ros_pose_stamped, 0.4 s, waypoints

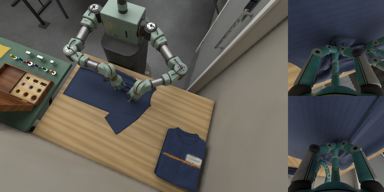R 441 133 836, 0 26 -97, -97 25 6, 0, tips 0 -8 144, 5 3 143, -5 0 142. L 475 249 844, 0 -26 -97, 29 -92 25, 0, tips 0 10 146, 6 -1 143, -5 -5 145. Base. Camera 774 414 1822, -32 -8 -94, -36 93 4
right_pose: {position: {x: 0.4413, y: 0.1332, z: 0.8363}, orientation: {x: -0.603, y: 0.787, z: 0.102, w: 0.080}}
right_gripper: {position: 0.0000}
right_thumb: {thumb_x: 0.0000, thumb_y: -0.0082, thumb_z: 0.1439}
right_index: {index_x: 0.0052, index_y: 0.0033, index_z: 0.1428}
right_middle: {middle_x: -0.0047, middle_y: -0.0001, middle_z: 0.1416}
left_pose: {position: {x: 0.4753, y: 0.2494, z: 0.8436}, orientation: {x: 0.981, y: 0.147, z: -0.020, w: 0.129}}
left_gripper: {position: 0.0000}
left_thumb: {thumb_x: 0.0000, thumb_y: 0.0100, thumb_z: 0.1458}
left_index: {index_x: 0.0055, index_y: -0.0005, index_z: 0.1432}
left_middle: {middle_x: -0.0054, middle_y: -0.0055, middle_z: 0.1449}
base: {forward: 0.0000, left: 0.0000, turn_left: 0.000}

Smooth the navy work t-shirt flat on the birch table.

right_pose: {position: {x: 0.4369, y: 0.1310, z: 0.8507}, orientation: {x: -0.600, y: 0.790, z: 0.103, w: 0.077}}
right_gripper: {position: 0.0211}
right_thumb: {thumb_x: 0.0000, thumb_y: 0.0129, thumb_z: 0.1298}
right_index: {index_x: -0.0189, index_y: -0.0108, index_z: 0.1214}
right_middle: {middle_x: 0.0185, middle_y: -0.0107, middle_z: 0.1221}
left_pose: {position: {x: 0.4738, y: 0.2522, z: 0.8640}, orientation: {x: 0.981, y: 0.147, z: -0.019, w: 0.126}}
left_thumb: {thumb_x: 0.0000, thumb_y: 0.0051, thumb_z: 0.1467}
left_index: {index_x: 0.0036, index_y: -0.0017, index_z: 0.1456}
left_middle: {middle_x: -0.0037, middle_y: -0.0023, middle_z: 0.1458}
base: {forward: 0.0007, left: 0.0000, turn_left: 0.000}
